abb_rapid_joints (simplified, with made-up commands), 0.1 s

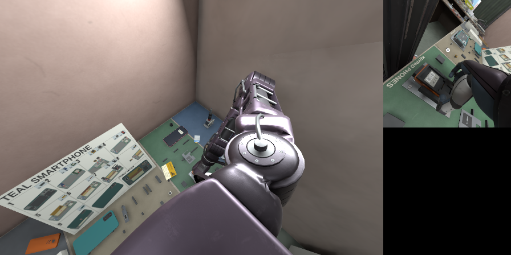R joints 67 64 -146 120 -1 -9 27, 176 -192 36, -1 -5 -100, 0 100 -5, 29, tips 13 11 91, 13 68 92, 5 36 62, -9 34 54, -19 34 48. Torso joints 801. Base. Camera 101 -52 708, 40 -38 -84, -69 -72 0
MoveAbsJ [67.3,64.2,-146.0,120.4,-1.5,-8.9,26.8], v10, fine, tool0;
g_MoveTo 28.9;
Set_thumb [12.7,10.7,91.0];
Set_index [13.2,67.9,91.8];
Set_middle [5.3,36.5,61.7];
Set_ring [-8.7,33.6,54.3];
Set_little [-18.7,33.7,48.1];
Set_torso [801.5];
Set_base [0.0,0.0,0.0];

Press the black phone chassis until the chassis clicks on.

g_MoveTo 29.2;
Set_thumb [12.8,10.8,91.0];
Set_index [13.2,68.1,91.8];
Set_middle [5.3,36.6,62.2];
Set_ring [-8.8,33.7,55.0];
Set_little [-18.6,33.6,48.4];
Set_base [0.1,-0.1,0.0];
